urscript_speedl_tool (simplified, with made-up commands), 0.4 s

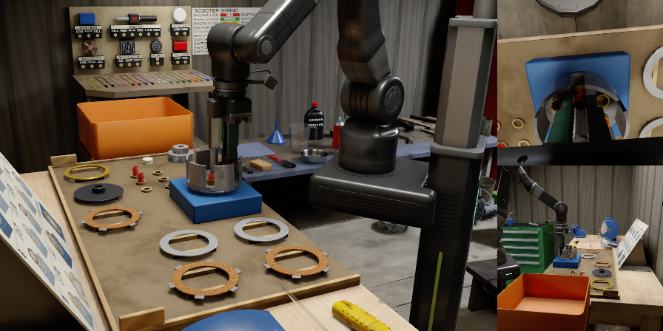R -33 349 1118, 0 100 0, 43 0 -91, 14. Base. Camera 1357, 1 32 95, 100 -2 0

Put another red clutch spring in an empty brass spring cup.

speedl(in_tool([0.001, -0.002, 0.059, 0.00, 0.00, 0.00]), a=5)
rq_move(228)
set_base([0.000, 0.000, 0.000])
